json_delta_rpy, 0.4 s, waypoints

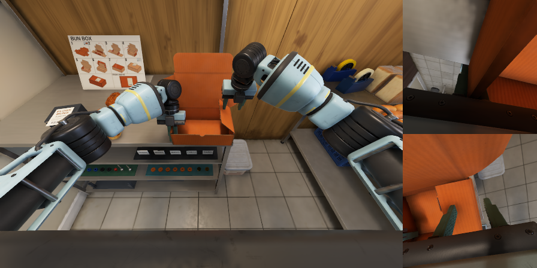R 635 -129 959, 26 2 -97, -2 -100 -3, 53. L 553 123 847, -41 1 -91, -1 -100 -1, 9. Base. Head 0 50. Camera 185 0 1314, 64 0 -77, 0 -100 0

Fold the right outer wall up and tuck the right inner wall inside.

{"right": {"position": {"x": 0.0, "y": 15.0, "z": -40.0}, "rotation": {"roll": 0.2, "pitch": 0.1, "yaw": 0.0}, "grip": 0.74}, "left": {"position": {"x": -3.1, "y": 2.5, "z": -10.2}, "rotation": {"roll": 0.6, "pitch": 3.6, "yaw": 0.1}, "grip": 0.06}, "base": {"forward": -0.1, "left": 0.0, "turn_left": 0.0}, "head": {"pan": 0.2, "tilt": 0.0}}
